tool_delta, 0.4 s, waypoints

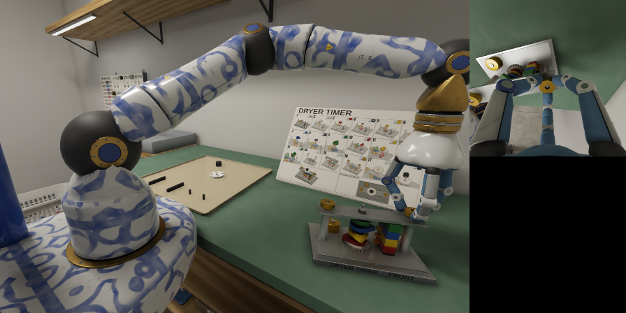R 338 211 359, 0 100 0, 54 0 -84, 22, tips 0 -18 146, 14 9 146, -19 11 146. Base. Camera 320, 0 29 96, 100 0 0

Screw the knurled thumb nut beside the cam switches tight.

R499502500501500610485t500510496i488491493m514492494 B500500500
